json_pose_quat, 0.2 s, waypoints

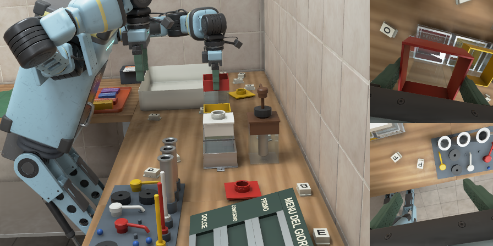R 311 -389 347, 0 0 -100, 0 -100 0, 110. L 521 -5 198, 0 0 -100, -1 -100 0, 90. Base. Camera 481 -1792 684, -4 94 -33, 100 2 -6
{"right": {"position": [0.311, -0.389, 0.347], "rotation": [0.000, -1.000, 0.001, -0.001], "gripper": 0.110}, "left": {"position": [0.521, -0.005, 0.198], "rotation": [0.002, 1.000, -0.004, -0.002], "gripper": 0.090}, "base": [0.000, 0.000, 0.000]}

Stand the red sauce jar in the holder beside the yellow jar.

{"right": {"position": [0.311, -0.389, 0.348]}, "left": {"position": [0.522, -0.005, 0.196], "gripper": 0.084}}
